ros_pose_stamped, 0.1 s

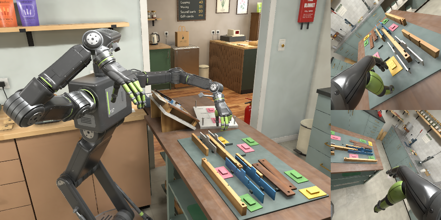R 360 -298 397, 0 0 -100, 100 0 0, 96, tips 15 -12 123, 21 106 124, 4 106 125, -13 107 122, -28 104 102. L 553 316 67, 0 0 -100, -64 77 0, 52, tips 15 -13 124, 24 -80 125, 7 -81 125, -10 -41 65, -22 -39 60. Base. Camera 824 -1006 687, -39 85 -36, 91 41 -3
right_pose: {position: {x: 0.3598, y: -0.2980, z: 0.3965}, orientation: {x: -0.707, y: -0.707, z: -0.001, w: 0.003}}
right_gripper: {position: 0.0960}
right_thumb: {thumb_x: 0.0150, thumb_y: -0.0120, thumb_z: 0.1231}
right_index: {index_x: 0.0211, index_y: 0.1056, index_z: 0.1242}
right_middle: {middle_x: 0.0040, middle_y: 0.1063, middle_z: 0.1253}
right_ring: {ring_x: -0.0125, ring_y: 0.1067, ring_z: 0.1216}
right_little: {little_x: -0.0282, little_y: 0.1044, little_z: 0.1022}
left_pose: {position: {x: 0.5534, y: 0.3162, z: 0.0667}, orientation: {x: 0.340, y: -0.941, z: 0.000, w: 0.002}}
left_gripper: {position: 0.0524}
left_thumb: {thumb_x: 0.0151, thumb_y: -0.0129, thumb_z: 0.1244}
left_index: {index_x: 0.0236, index_y: -0.0800, index_z: 0.1251}
left_middle: {middle_x: 0.0065, middle_y: -0.0806, middle_z: 0.1253}
left_ring: {ring_x: -0.0095, ring_y: -0.0406, ring_z: 0.0655}
left_little: {little_x: -0.0216, little_y: -0.0393, little_z: 0.0595}
base: {forward: 0.0000, left: 0.0000, turn_left: 0.000}

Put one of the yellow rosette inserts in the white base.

right_pose: {position: {x: 0.3602, y: -0.2985, z: 0.3963}, orientation: {x: -0.707, y: -0.707, z: -0.001, w: 0.003}}
left_pose: {position: {x: 0.5680, y: 0.2746, z: 0.0581}, orientation: {x: 0.366, y: -0.930, z: 0.001, w: -0.001}}
left_gripper: {position: 0.0523}
left_thumb: {thumb_x: 0.0150, thumb_y: -0.0131, thumb_z: 0.1244}
left_index: {index_x: 0.0236, index_y: -0.0794, index_z: 0.1252}
left_middle: {middle_x: 0.0065, middle_y: -0.0802, middle_z: 0.1253}
left_little: {little_x: -0.0213, little_y: -0.0393, little_z: 0.0589}
base: {forward: 0.0001, left: -0.0001, turn_left: -0.001}
